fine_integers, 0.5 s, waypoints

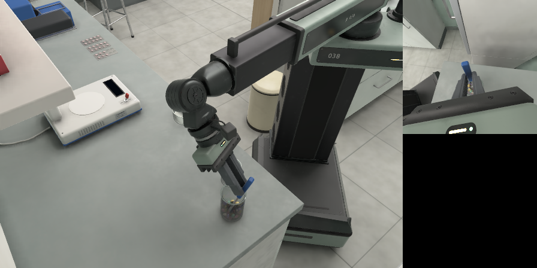R 645 -328 129, 23 50 -84, 91 -41 0, 15. Camera 1092 -348 767, -68 -11 -72, -14 99 -1
64489,-32763,12902,-23076,-14859,-6882,1462

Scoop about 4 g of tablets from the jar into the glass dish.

64485,-32775,12988,-23080,-14866,-6896,0
